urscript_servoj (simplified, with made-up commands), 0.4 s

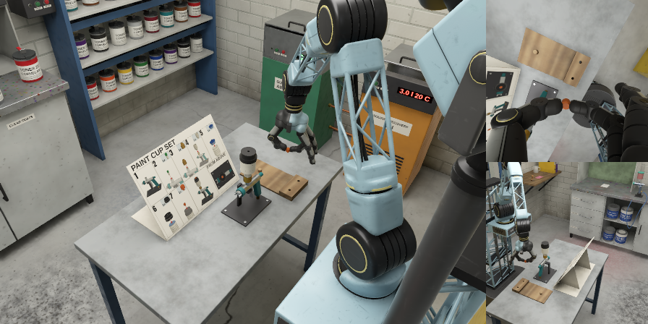R joints 24 23 -16 116 9 42 112, 516 -346 215, 0 -1 -100, -92 -38 0, 10, tips 0 -19 158, 30 95 176, 0 14 159, -30 95 176. Torso joints 500. Base. Camera -54 656 1064, 48 -62 -62, -78 -63 2
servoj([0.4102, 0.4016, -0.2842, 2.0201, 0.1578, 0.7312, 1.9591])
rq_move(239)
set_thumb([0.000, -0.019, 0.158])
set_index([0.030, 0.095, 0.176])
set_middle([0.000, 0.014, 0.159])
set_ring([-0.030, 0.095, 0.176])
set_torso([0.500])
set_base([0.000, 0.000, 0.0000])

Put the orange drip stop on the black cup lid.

servoj([0.3081, 0.2826, -0.2312, 2.0295, 0.0790, 0.8396, 1.8862])
rq_move(255)
set_thumb([0.000, -0.014, 0.155])
set_middle([0.000, 0.005, 0.155])
set_ring([-0.030, 0.094, 0.177])
set_base([0.000, 0.000, 0.0001])
